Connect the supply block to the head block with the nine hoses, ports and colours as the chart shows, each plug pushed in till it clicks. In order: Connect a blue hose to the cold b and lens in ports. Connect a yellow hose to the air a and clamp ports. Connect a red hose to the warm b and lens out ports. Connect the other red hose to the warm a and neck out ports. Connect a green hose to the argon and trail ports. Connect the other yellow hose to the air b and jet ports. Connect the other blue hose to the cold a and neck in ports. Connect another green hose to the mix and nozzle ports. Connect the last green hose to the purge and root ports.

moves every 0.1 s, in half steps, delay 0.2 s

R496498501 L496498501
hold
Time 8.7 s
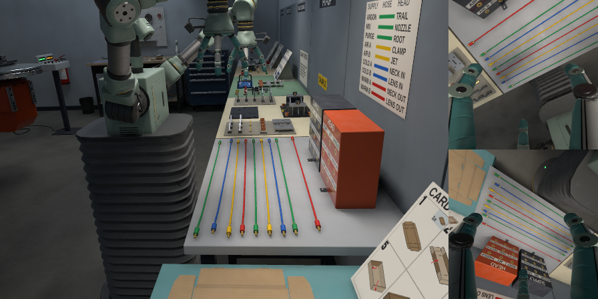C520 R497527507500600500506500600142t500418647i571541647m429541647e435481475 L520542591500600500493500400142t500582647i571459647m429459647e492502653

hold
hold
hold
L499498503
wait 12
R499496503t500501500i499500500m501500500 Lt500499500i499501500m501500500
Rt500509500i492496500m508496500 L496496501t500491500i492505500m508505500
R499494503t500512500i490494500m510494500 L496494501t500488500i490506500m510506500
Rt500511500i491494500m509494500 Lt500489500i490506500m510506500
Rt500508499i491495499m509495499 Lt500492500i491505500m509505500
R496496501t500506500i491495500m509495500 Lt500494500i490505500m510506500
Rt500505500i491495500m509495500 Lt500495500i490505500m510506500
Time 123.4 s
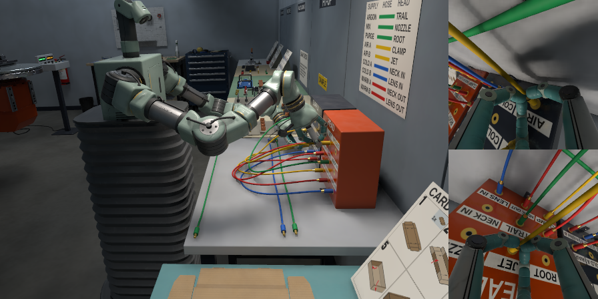C520 R574593511552586504506492600003t500485633i502503632m493507632e489571478 L579626595548560436511568573002t500514633i501497632m493493632e488597662

B500500500
hold
hold
hold
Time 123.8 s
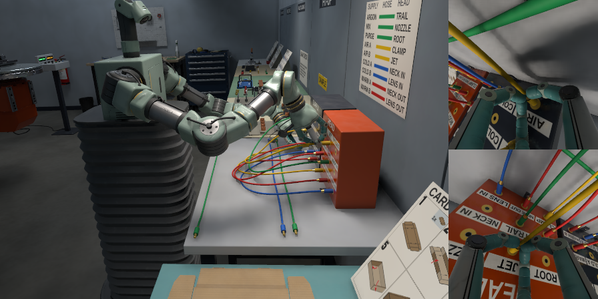C520 R574593511551586504506492600003t500485633i502503632m493507632e489571477 L579626595548560436511568572002t500514633i501497632m493493632e488597663

hold
L506502500498500501500
L506500500492500503500
L505496502487500505500
L505494502483498506500
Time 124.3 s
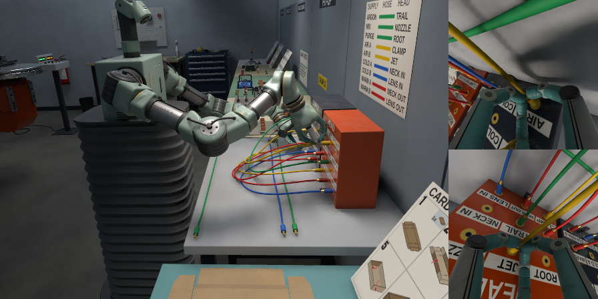C520 R574593511551586504506492600003t500485633i502503632m493507632e489571477 L579626595548560436511568572002t500514633i501497632m493493632e488597663

L504492505481498507500
L504492505480498505500
L504492505480498505500
Rt500519486 L504492505484498503500
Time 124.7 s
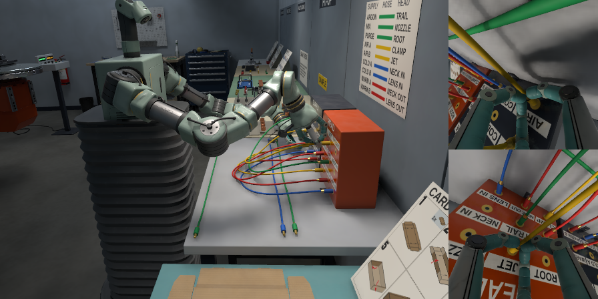C520 R574593511551586504506492600003t500485633i502503632m493507632e488571477 L578626595546557432509573567002t500514633i501497632m493493632e487598663

R508500499 L508492504
R510500499 L511494502
L518494502
L526494501
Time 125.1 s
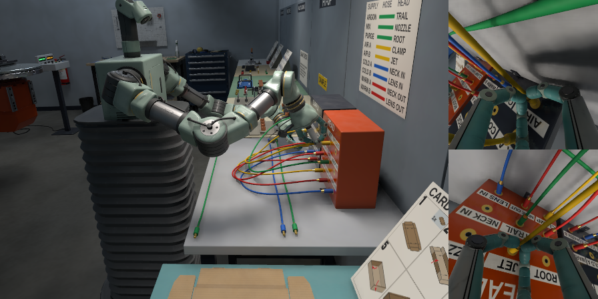C520 R574593511551586504506492600003t500485633i502503632m493507632e488571477 L578625595545553428506579561002t500514633i501497632m493493632e487599663

L537494502497498499500
R511498500 L545494501
L546492503
R511500500
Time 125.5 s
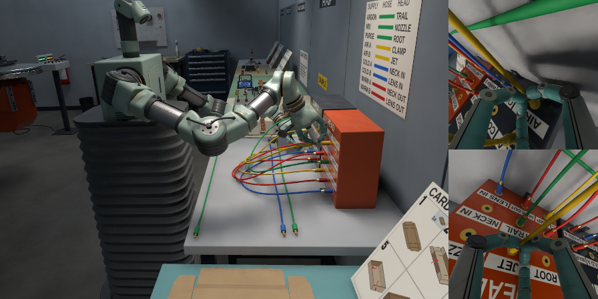C520 R574593511551586504506492600003t500485633i502503632m493507632e489571478 L579626594544552427506579561002t500514633i501497632m493493632e488598661

R507504502 L506504500500500500500
hold
L509506501 B500500500
R506502500
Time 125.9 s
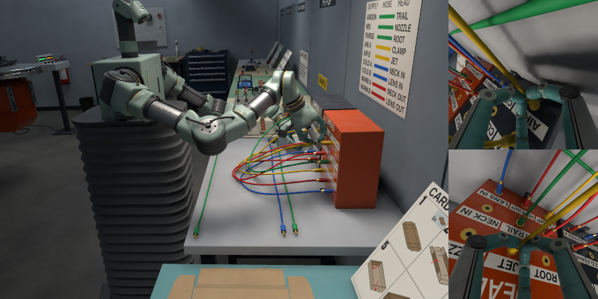C520 R574593511552586504506492600003t500485633i502503632m493507632e489571478 L579626594543553427505579560002t500514632i501497632m493492631e488598660

L510506499
hold
L506506500
L497506499
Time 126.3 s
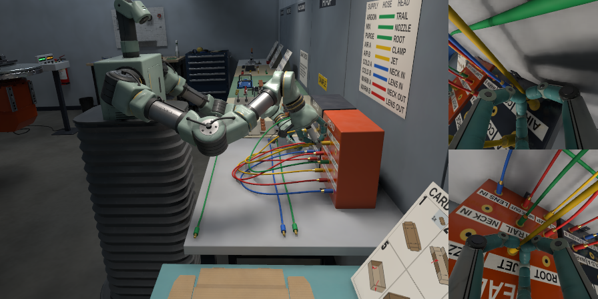C520 R574593511552586504506492600003t500485632i502503632m493507632e489571478 L579626594543553427506579560002t500514632i501497632m493492631e488598661

L487506500501500502500
L479504501499506504500
L471504502500514506500
L465502502499520509500
R506502500500500500500 L463500503499522509500
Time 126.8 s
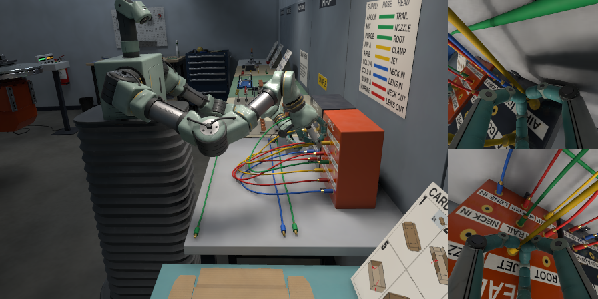C520 R574593511551586504506492600003t500485632i502503632m493507632e488571477 L578626594543553427506580560002t500513633i501497632m492492632e487598662

L467498503500520506500t500481485i480514476m522513479
L479494505499514504500t500483487i482513480m520512483
Lt500486490i485511485m517510487
Li485511484
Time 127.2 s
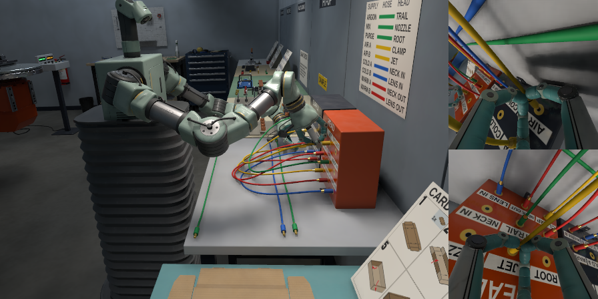C520 R574593511551586503506492600003t500485632i502503632m493507632e488571477 L573626595533554423508580559001t500513633i499498632m491494632e487597663

hold
L498498501500502500500
hold
L500498500
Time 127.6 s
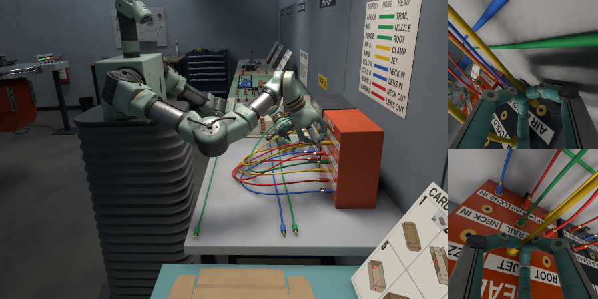C520 R574593511551586503506492599003t500485632i502503632m493507632e488571477 L572626595530554421510580559002t500513634i499498633m490494632e488597664

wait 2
L500496500499496504500
L502492499500494511500
L503490501500492513500
L503490501500492513500
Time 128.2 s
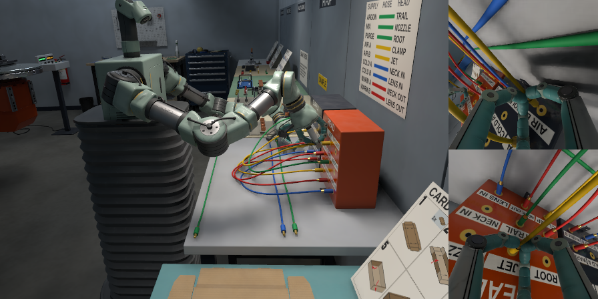C520 R574593511551586503506492599003t500485632i502503632m493507632e488571477 L572626595529554421510580559002t500513634i499498633m490494632e488596664

L503492501501492510500
hold
hold
hold
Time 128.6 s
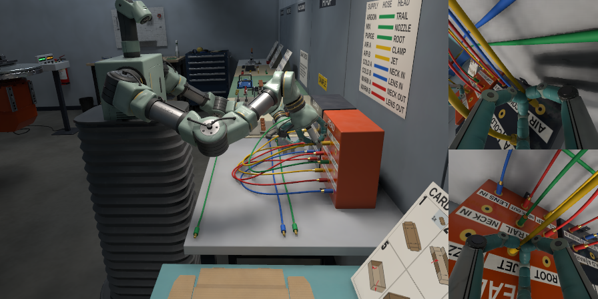C520 R574593511551586503506492599003t500485632i502503632m493507632e488571477 L572625595529556422502581559001t500513634i499498633m490494632e489595664

hold
hold
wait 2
L501500502
hold
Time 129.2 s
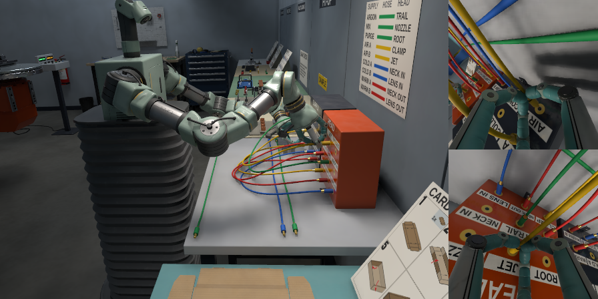C520 R574593511551586503506492599003t500485632i502503632m493507632e488571477 L572624595530557423500580560001t500513634i499498633m490494632e489595664

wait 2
L504498501
L509498501
L515498501
L517498500
L517498500
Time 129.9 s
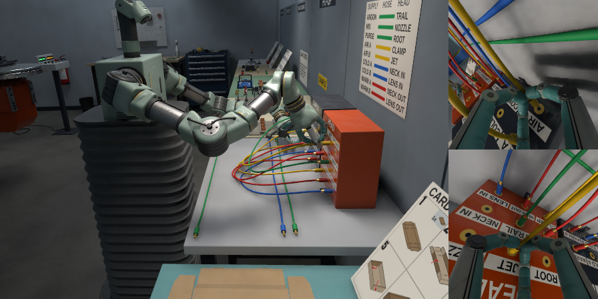C520 R574593511551586503506492599003t500485632i502503632m493507632e488571477 L573624595529557423500580560001t500513634i499498633m490494632e489594664

L515498501
R511500500 L515498501
R513500500 L515500499499500498500
L515500499500492494500
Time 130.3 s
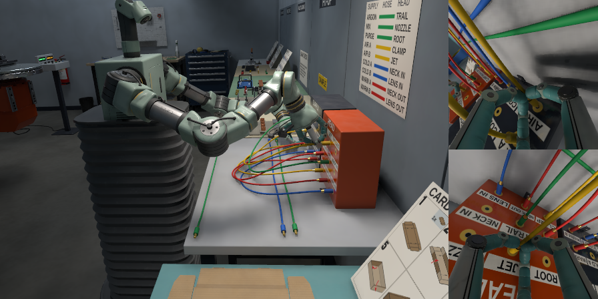C520 R574593511551586503506492599003t500485632i502503632m493507632e488571477 L575624595529557423501580559001t500513634i499498633m490494632e491593662

L518500498498486488500t500484488i483512481m519511484
L521500499497482486500t500482487i481513478m521513481
L523500498498484488500t500481485i479514475m522514479
R513500500 L530498500499488490500
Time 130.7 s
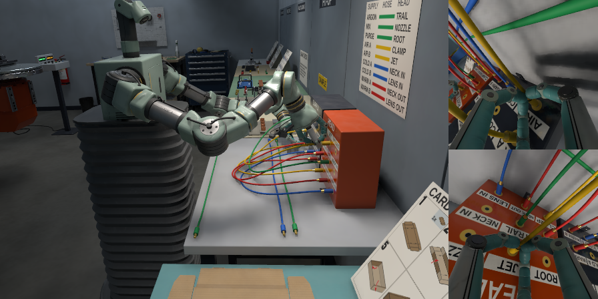C520 R574593511551586503506492599003t500485632i502503632m493507632e489571478 L577624595533556424501580559001t500513634i499498633m491494632e491594661

L536496500
L536496500
Li479514475
L526496501
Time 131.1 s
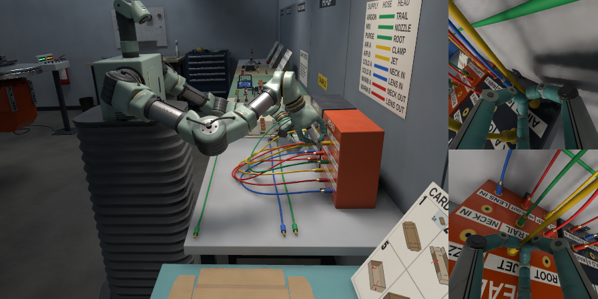C520 R574593511551586503506492599003t500485632i502503632m493507632e489571478 L579625595540554426502581559001t500513633i500498633m491494632e490596661

L522496501
L511496502m521514479
L503496501
R511502500 L499496503
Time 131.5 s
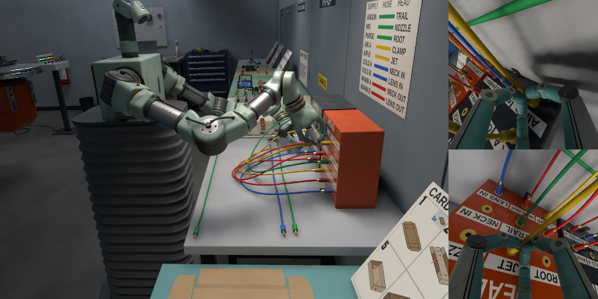C520 R574593511551586503506492599003t500485632i502503632m493507632e489571478 L580625595541554426502581559002t500513633i501497633m492493632e490596660

R508502499 L496496501
L496498501
R508500499
Rt500519487
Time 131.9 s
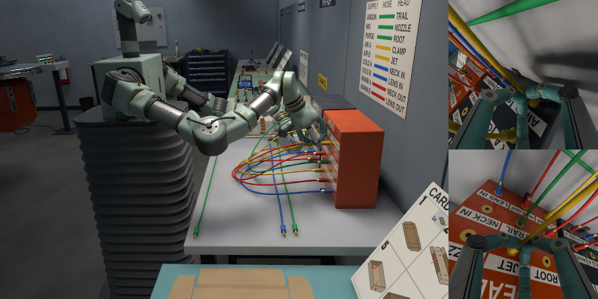C520 R574593511551586503507492599003t500486632i502503632m493507632e489571478 L579625595541553426502581559002t500513633i500497633m492493632e489596661

Lt500484488i482513480m518512483
Lt500486490i484512483m516511486
L498498501
Ri479486477 Lt500485489i483512482m517511485
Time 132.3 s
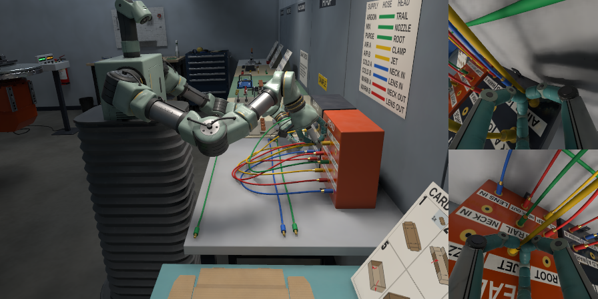C520 R574593511551586503507492599003t500486632i502503632m493507632e489571477 L579624595541553426502581559001t500513634i500498633m492494632e489597662

Rt500513491i487490485m513489486 L500498500t500490492i491507488m511508490
Rt500501498i504500496m499497496 Lt500501497i507498497m498501497
Rt500492501i516507500m488504500 L503498501t500509500i518492500m490496500
Rt500491502i519508501m487504501 Lt500510501i520491500m489495501
Rt500490503i520508502 Lt500510500i519491501m489495502
R504496499t500490504i509504501m492503501 L499498503t500504499i508496500
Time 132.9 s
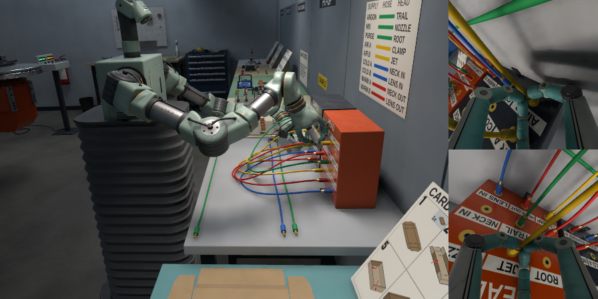C520 R575594511551586504506492599012t500484629i509506631m488508631e488571478 L579624595541553426502581559013t500518632i509494631m488492631e489596662

R499488496t500491504i502501500m493502501 L495490510t500500499i502499501m495498501
R488474496 L486482522
R469456496500504506500t500500501i498500500m492502502 L469472539500498500500
R451442494501510510500t500504499m491501502 L452462551502494499500m498500500
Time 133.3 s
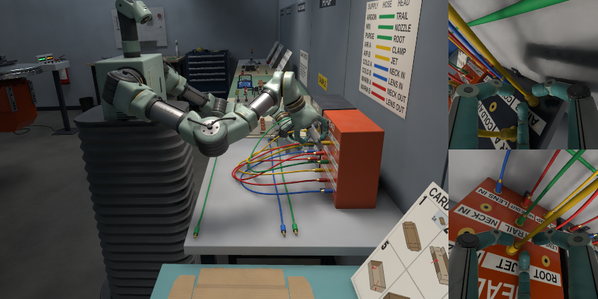C520 R575593511552585504505492600031t500474633i522512632m484511631e488571478 L579624596542553426502581559031t500524632i521488632m481488632e488597662

R438448486503522514500m493501502 L441460555509486501500i499500500m500501500
R431464473503532516500m500500501 L439460556517476505500m501501500
R440490457503540514500m503499500 L447470548525470510500
R452514449502544512500m504499499 L460476542528466513500
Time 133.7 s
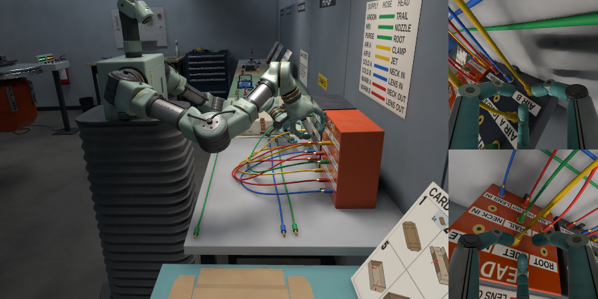C520 R569586510549587501512492599034t500476633i520512632m476513633e488567474 L574620603544555429499580561031t500523633i520488633m478488633e483596671

R464530441501544510500m503499499 L470482534531462515500m501500500
R470536439501544508500 L477484531531460515500
R470538439499544509500 L478486533531460516500
R468536439499544509500 L478484533531460516500
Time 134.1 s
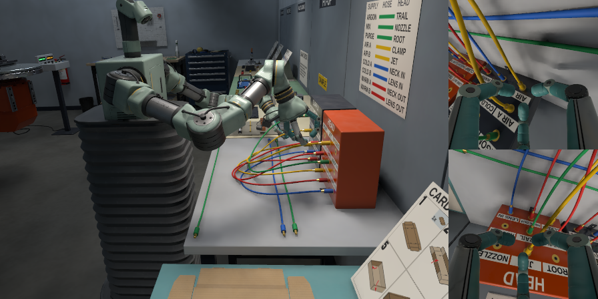C520 R562588502543590492534492594031t500477633i520512632m479512633e485563469 L567617609551567446483570570030t500523633i520488633m480489633e480592680

R468536439498544507500 L478484533531460516500
R468536439500544506500 L478486533531460516500
R469538437500544506500 L480488533531460516500
R469538437500544506500 L478490533529458517500
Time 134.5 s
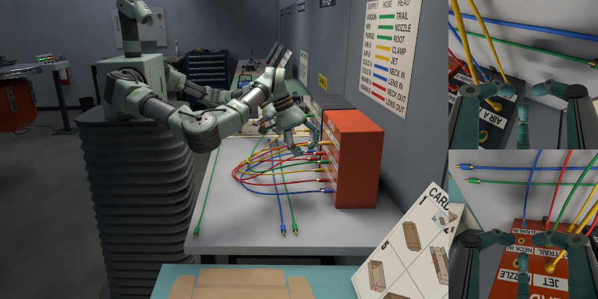C520 R557594493536592483554494584031t500477633i520512632m480512633e482563465 L564616615554578468463556574030t500523633i520488633m480489633e483588681

R468538435500546506500e483514487 L478492533526458518500
R468538435500546506500e483512487 L477494536523456522500
R466538434502546506500 L477496538521456522500
R466538434502546506500 L477500538519454523500
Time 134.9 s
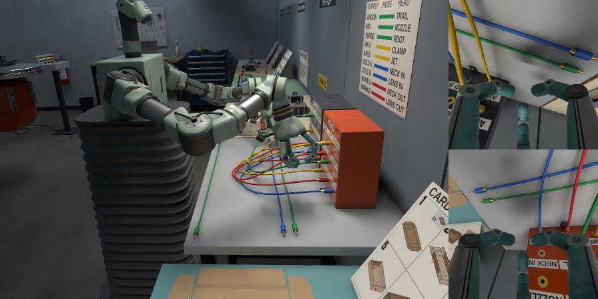C520 R553600483529593476572496569031t500477633i520512632m480512633e479564461 L561615621551586491443541572030t500523633i520488633m480489633e488583679

R466540434504548505500 L477502538515454524500
R465540432504548505500 L477504538512454523500
R468540433503548503500 L477504538511454524500
R467540431501548504500 L477506538511454524500
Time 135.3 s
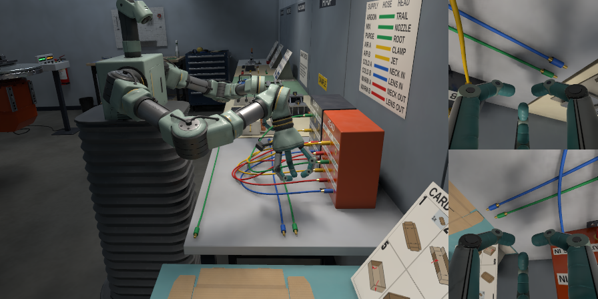C520 R548606473520594471587497550031t500477633i520512632m480512633e475565458 L558616627540591510424527559030t500523633i520488633m480489633e493578676

R466540434501548504500 L477506538509454525500
R467538435504546505500 L477506538509454525500
R468534439503542503500 L479506537508458523500
R472530446503538503500 L480506533507462521500
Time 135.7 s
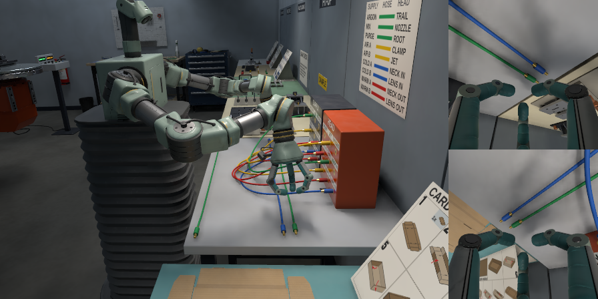C520 R543613463510594469596499527031t500477633i520512632m480512633e472566456 L554617632524594522410514540030t500523633i520488633m480489633e496572674

R478524457501530502500 L484504527506470517500
R482516468501524502500 L488502519505478513500
R489508481 L492500513
hold
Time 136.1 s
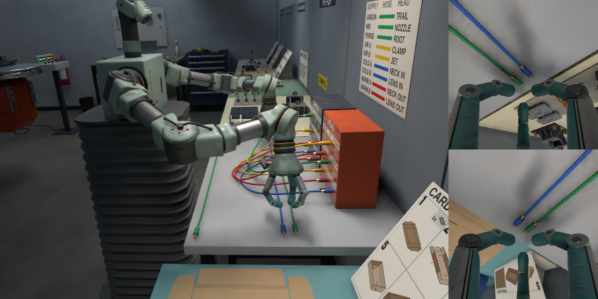C520 R539618454502595469600500508031t500477633i520512632m480512633e470566454 L551618637509595529403503522030t500523633i520488633m480489633e499567673

hold
L496498501500498500500
hold
hold
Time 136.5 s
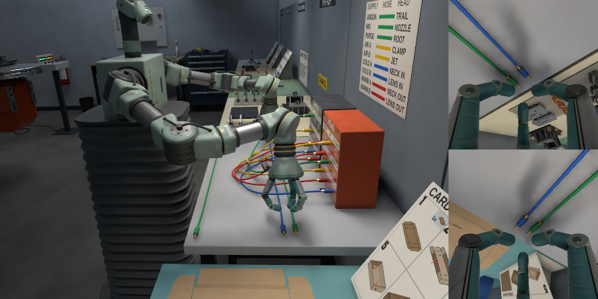C520 R538619452501595469600500503031t500477633i520512632m480512633e469567454 L551619638506595530402500519030t500523633i520488633m480489633e499566673

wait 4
L496496501
hold
hold
L497496503
hold
hold
R494512508 L496512495
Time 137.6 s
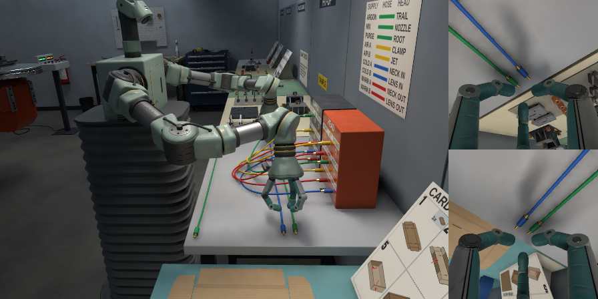C520 R538619452501595469600500503031t500477633i520512632m480512633e469567454 L550618638505595530402500518030t500523633i520488633m480489633e499566673

R492528513 L496530489e498534482
R491554518502502499500 L495556485
R491568518 L495572485
R493570515 L494572489500498500500
R495560510t500504500i497498500m504498500 L495562493t500496500i496502500m504502500
